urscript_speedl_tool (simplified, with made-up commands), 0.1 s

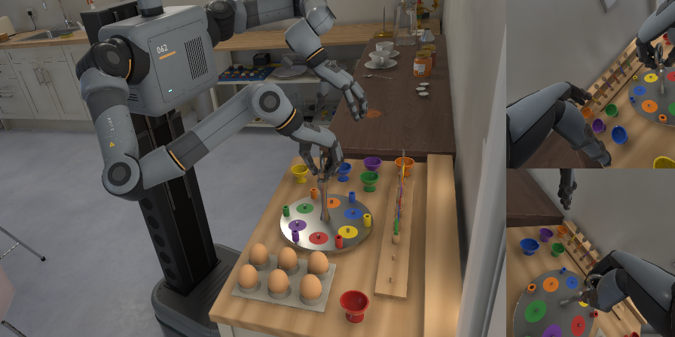R 89 494 815, 1 100 -1, 100 -1 -1, 12, tips 17 33 123, 25 60 124, 6 63 125, -13 56 121. L 165 443 1010, 0 100 0, -82 0 58, 96, tips 17 13 122, 29 -106 123, 6 -107 125, -18 -107 121. Base. Camera 655, -7 50 86, 99 14 0

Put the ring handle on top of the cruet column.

right: speedl(in_tool([0.000, 0.000, 0.000, 0.00, 0.00, 0.00]), a=5)
right: rq_move(254)
right: set_thumb([-0.001, -0.013, 0.011])
right: set_index([0.000, 0.017, 0.001])
right: set_middle([0.000, 0.000, 0.000])
right: set_ring([0.000, 0.000, 0.000])
left: speedl(in_tool([0.000, 0.000, 0.000, 0.00, 0.00, 0.00]), a=5)
left: rq_move(0)
left: set_thumb([0.000, 0.000, 0.000])
left: set_index([0.000, 0.000, 0.000])
left: set_middle([0.000, 0.000, 0.000])
left: set_ring([0.000, 0.000, 0.000])
set_base([0.000, 0.000, 0.00])
